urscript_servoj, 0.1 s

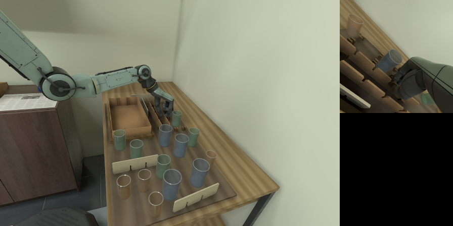R joints 32 23 73 -20 -65 21, 601 -387 858, -13 -8 -99, 62 -79 -1, 0, tips 20 47 148, 30 65 150, 9 66 149, -13 48 74. Torso joints 734. Base. Camera -159 -619 1331, 84 21 -50, 30 -95 10
servoj([0.5536, 0.4089, 1.2690, -0.3555, -1.1322, 0.3606])
rq_move(255)
set_thumb([0.020, 0.047, 0.148])
set_index([0.030, 0.065, 0.150])
set_middle([0.009, 0.066, 0.149])
set_ring([-0.013, 0.048, 0.074])
set_torso([0.734])
set_base([0.000, 0.000, 0.0000])

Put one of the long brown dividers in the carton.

servoj([0.5537, 0.4090, 1.2705, -0.3549, -1.1336, 0.3595])
set_thumb([0.021, 0.062, 0.143])
set_index([0.029, 0.057, 0.147])
set_middle([0.008, 0.061, 0.147])
set_ring([-0.013, 0.049, 0.071])
